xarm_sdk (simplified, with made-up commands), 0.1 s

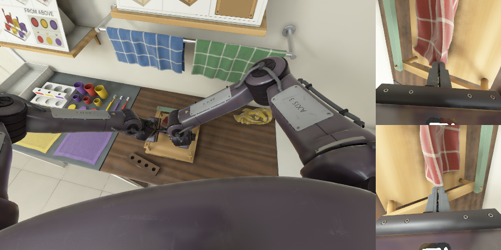R 461 -57 884, 45 -17 -87, 82 -30 48, 2. L 512 86 883, 46 -16 -87, -82 30 -48, 2. Base. Head -8 60. Camera 123 -9 1581, 49 -7 -87, -14 -99 0
right.set_servo_cartesian([460.9, -56.7, 883.8, 151.0, 0.2, 69.9])
right.set_gripper_position(13)
left.set_servo_cartesian([511.6, 86.2, 883.5, -151.0, 0.2, -109.9])
left.set_gripper_position(14)
base.move(0.0, 0.0, 0.0)
head.move(-7.9, 60.1)

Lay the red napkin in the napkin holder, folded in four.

right.set_servo_cartesian([451.2, -52.8, 873.6, 150.0, 0.0, 69.9])
right.set_gripper_position(22)
left.set_servo_cartesian([502.1, 89.9, 873.9, -149.9, -0.2, -109.8])
left.set_gripper_position(22)
